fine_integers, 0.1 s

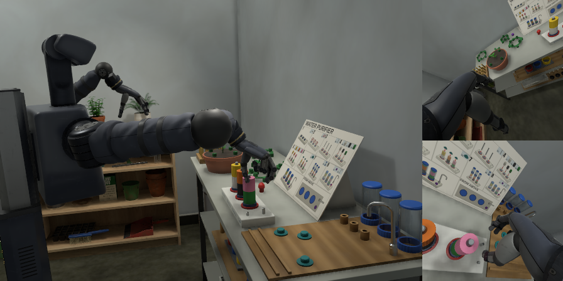R 551 -296 143, 0 -2 -100, 79 -61 1, 47, tips 15 15 124, 24 78 125, 6 78 126, -10 41 63, -21 40 57. L 403 378 313, 0 0 -100, -98 18 0, 96, tips 15 12 123, 21 -106 124, 4 -106 125, -13 -107 122, -28 -104 102. Base. Camera -161 -1180 502, 51 83 -20, 84 -53 -5
55121,-29559,14280,28032,13840,-185,4719,1486,1536,12436,2417,7751,12515,584,7758,12550,-1012,4133,6287,-2149,3976,5682,40349,37839,31303,-20130,24085,14,9600,1510,1200,12309,2106,-10567,12423,401,-10621,12529,-1251,-10689,12155,-2812,-10439,10221,0,0,0

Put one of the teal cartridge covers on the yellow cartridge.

54493,-33475,11267,28090,13886,-153,4718,1484,1550,12438,2414,7759,12513,580,7766,12547,-990,4099,6412,-2149,3876,5982,40356,37838,31312,-20131,24079,20,9600,1510,1200,12309,2106,-10567,12423,401,-10621,12529,-1251,-10689,12155,-2812,-10439,10221,0,0,6
